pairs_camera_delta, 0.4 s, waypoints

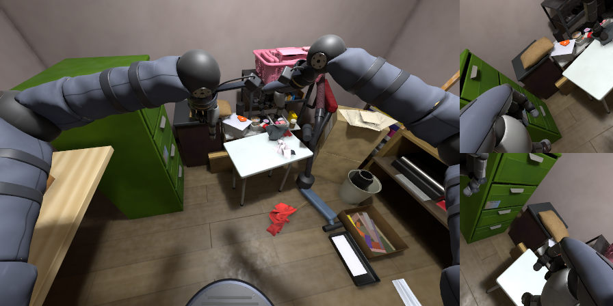R 129 -128 543, -1 71 71, -62 -56 55, 22, tips 15 21 125, 15 73 126, 7 43 74, -10 40 66, -22 39 60. L -54 -69 488, -1 71 71, 15 70 -70, 23, tips 15 -20 124, 15 -73 125, 7 -44 75, -10 -40 66, -21 -39 60. Base. Head 0 45. Camera 1302, 0 -71 -71

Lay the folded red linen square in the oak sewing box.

R: position x=-1 y=+0 z=+1 rotation rx=-0.1 ry=+0.1 rz=-0.1 grip=+1 thumb thumb_x=+0 thumb_y=+0 thumb_z=+0 index index_x=+0 index_y=+0 index_z=+0 middle middle_x=+0 middle_y=+0 middle_z=+0 ring ring_x=+0 ring_y=+0 ring_z=-1 little little_x=+0 little_y=+0 little_z=+0 | L: position x=-1 y=+0 z=+1 rotation rx=-0.1 ry=+0.1 rz=-0.1 grip=+1 thumb thumb_x=+1 thumb_y=+0 thumb_z=+0 index index_x=+0 index_y=+0 index_z=+0 middle middle_x=+0 middle_y=+0 middle_z=+0 ring ring_x=+0 ring_y=+0 ring_z=+0 little little_x=+0 little_y=+0 little_z=+0 | base forward=-24 left=+0 turn_left=-0.7 | head pan=+0.1 tilt=+0.0
